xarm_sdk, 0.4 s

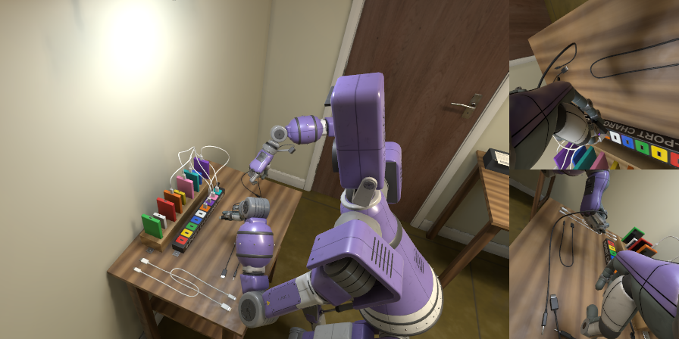R 460 -266 119, 2 3 -100, 34 94 4, 16, tips 17 25 106, 17 69 108, 7 43 74, -10 41 65. L 498 -28 133, 87 3 -49, 31 72 61, 0, tips 15 -51 121, 26 -61 127, 5 -38 118, -10 -44 55. Base. Camera 175 666 1049, 24 -71 -66, -92 -38 8
right.set_servo_cartesian([459.7, -266.0, 119.3, 178.0, 0.2, 160.1])
right.set_gripper_position(139)
right.move_thumb(17.3, 25.2, 106.2)
right.move_index(17.0, 68.7, 107.6)
right.move_middle(6.7, 43.2, 74.0)
right.move_ring(-9.9, 40.6, 65.5)
left.set_servo_cartesian([497.7, -27.5, 133.4, 128.4, 38.4, 118.4])
left.set_gripper_position(0)
left.move_thumb(14.8, -50.7, 120.9)
left.move_index(26.1, -61.0, 127.4)
left.move_middle(4.9, -38.4, 118.5)
left.move_ring(-9.9, -43.8, 55.3)
base.move(0.0, 0.0, 0.0)

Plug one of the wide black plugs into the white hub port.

right.set_servo_cartesian([459.4, -266.3, 119.2, 178.0, 0.0, 160.0])
right.set_gripper_position(141)
right.move_thumb(17.0, 25.1, 106.0)
right.move_index(17.0, 68.6, 107.3)
right.move_middle(6.7, 43.5, 73.7)
right.move_ring(-10.2, 40.5, 64.9)
left.set_servo_cartesian([497.4, -29.9, 114.7, 160.8, 35.3, 147.1])
left.set_gripper_position(3)
left.move_thumb(20.5, -79.9, 101.8)
left.move_index(18.6, -32.2, 114.4)
left.move_middle(4.0, -33.6, 115.2)
